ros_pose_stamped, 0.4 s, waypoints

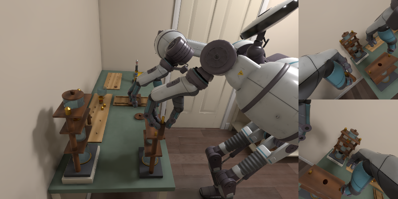R 683 182 293, 0 -1 -100, 100 0 0, 71, tips 21 12 153, 33 104 155, 9 104 154. L 644 387 341, 0 1 -100, -99 15 0, 13, tips 21 -40 153, 34 -74 154, 9 -74 154. Base. Camera 745 845 679, -10 -87 -49, -99 7 8
right_pose: {position: {x: 0.6830, y: 0.1824, z: 0.2927}, orientation: {x: 0.706, y: 0.708, z: -0.002, w: 0.003}}
right_gripper: {position: 0.0714}
right_thumb: {thumb_x: 0.0213, thumb_y: 0.0120, thumb_z: 0.1532}
right_index: {index_x: 0.0334, index_y: 0.1038, index_z: 0.1548}
right_middle: {middle_x: 0.0090, middle_y: 0.1038, middle_z: 0.1543}
left_pose: {position: {x: 0.6442, y: 0.3869, z: 0.3410}, orientation: {x: -0.652, y: 0.758, z: 0.006, w: 0.003}}
left_gripper: {position: 0.0129}
left_thumb: {thumb_x: 0.0207, thumb_y: -0.0405, thumb_z: 0.1528}
left_index: {index_x: 0.0338, index_y: -0.0737, index_z: 0.1538}
left_middle: {middle_x: 0.0091, middle_y: -0.0740, middle_z: 0.1539}
base: {forward: 0.0000, left: 0.0000, turn_left: 0.000}

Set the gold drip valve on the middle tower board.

right_pose: {position: {x: 0.7338, y: 0.0975, z: 0.2809}, orientation: {x: 0.702, y: 0.713, z: -0.001, w: 0.003}}
right_gripper: {position: 0.0544}
right_thumb: {thumb_x: 0.0214, thumb_y: 0.0232, thumb_z: 0.1532}
right_index: {index_x: 0.0335, index_y: 0.0952, index_z: 0.1548}
right_middle: {middle_x: 0.0090, middle_y: 0.0948, middle_z: 0.1543}
left_pose: {position: {x: 0.6449, y: 0.3200, z: 0.3262}, orientation: {x: -0.680, y: 0.733, z: 0.006, w: 0.003}}
left_gripper: {position: 0.0000}
left_thumb: {thumb_x: 0.0206, thumb_y: -0.0512, thumb_z: 0.1499}
left_index: {index_x: 0.0329, index_y: -0.0715, index_z: 0.1536}
left_middle: {middle_x: 0.0083, middle_y: -0.0669, middle_z: 0.1508}
base: {forward: 0.0001, left: 0.0000, turn_left: 0.000}
